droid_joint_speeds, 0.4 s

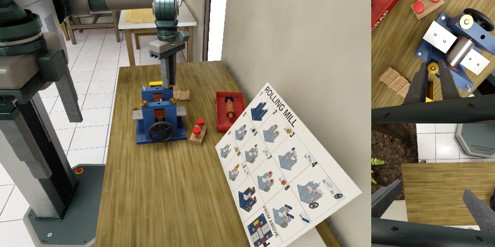R joints 12 110 6 125 -64 93 -145, 368 -477 1139, 0 0 -100, 0 100 0, 128. L joints 90 19 -85 110 91 -94 -128, 519 13 983, 0 0 -100, -61 -79 0, 22. Torso joints 699. Base. Camera 593 -789 1424, -1 79 -62, 100 2 0

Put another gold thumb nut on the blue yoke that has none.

[0.00, 0.00, 0.00, 0.00, 0.00, 0.00, 0.00, 0.00, -0.02, 0.00, 0.02, 0.00, -0.01, -0.02, -1.03, 0.87, 0.000, 0.000, 0.000, 0.000]
